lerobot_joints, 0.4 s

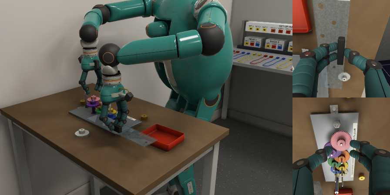R joints 95 18 -81 70 88 -81 -133, 480 64 107, -1 0 -100, -91 -41 1, 35, tips 0 -27 146, 12 25 146, -12 25 146. L joints 60 71 -54 87 -98 83 51, 490 389 85, -1 0 -100, 92 40 -1, 7, tips 0 12 145, 12 -13 146, -12 -13 146. Torso joints 473. Base. Camera 741 1223 506, -38 -86 -35, -92 40 0
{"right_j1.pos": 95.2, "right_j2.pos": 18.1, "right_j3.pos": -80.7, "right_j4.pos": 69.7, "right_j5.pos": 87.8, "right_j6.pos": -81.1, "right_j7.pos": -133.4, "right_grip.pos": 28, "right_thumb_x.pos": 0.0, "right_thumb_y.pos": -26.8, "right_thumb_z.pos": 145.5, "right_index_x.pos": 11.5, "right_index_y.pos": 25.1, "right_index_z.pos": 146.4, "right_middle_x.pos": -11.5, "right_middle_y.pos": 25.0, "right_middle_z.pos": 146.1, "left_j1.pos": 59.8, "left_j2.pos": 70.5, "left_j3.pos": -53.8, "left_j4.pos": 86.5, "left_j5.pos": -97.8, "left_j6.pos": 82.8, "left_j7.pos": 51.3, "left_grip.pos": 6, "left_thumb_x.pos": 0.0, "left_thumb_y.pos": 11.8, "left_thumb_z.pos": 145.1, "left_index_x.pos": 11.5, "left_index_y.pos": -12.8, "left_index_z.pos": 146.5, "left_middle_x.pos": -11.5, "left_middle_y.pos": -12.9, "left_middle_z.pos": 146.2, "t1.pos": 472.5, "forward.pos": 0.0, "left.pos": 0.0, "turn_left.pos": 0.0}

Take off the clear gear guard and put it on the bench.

{"right_j1.pos": 95.2, "right_j2.pos": 18.1, "right_j3.pos": -80.7, "right_j4.pos": 69.7, "right_j5.pos": 87.8, "right_j6.pos": -81.1, "right_j7.pos": -133.5, "right_grip.pos": 28, "right_thumb_x.pos": 0.0, "right_thumb_y.pos": -27.1, "right_thumb_z.pos": 145.5, "right_index_x.pos": 11.5, "right_index_y.pos": 26.0, "right_index_z.pos": 146.3, "right_middle_x.pos": -11.5, "right_middle_y.pos": 25.0, "right_middle_z.pos": 146.1, "left_j1.pos": 56.5, "left_j2.pos": 69.5, "left_j3.pos": -54.6, "left_j4.pos": 80.3, "left_j5.pos": -98.8, "left_j6.pos": 78.2, "left_j7.pos": 45.2, "left_grip.pos": 0, "left_thumb_x.pos": 0.0, "left_thumb_y.pos": -8.8, "left_thumb_z.pos": 134.6, "left_index_x.pos": 11.5, "left_index_y.pos": 4.0, "left_index_z.pos": 139.5, "left_middle_x.pos": -11.5, "left_middle_y.pos": 1.8, "left_middle_z.pos": 139.6, "t1.pos": 472.6, "forward.pos": 0.0, "left.pos": 0.0, "turn_left.pos": 0.0}
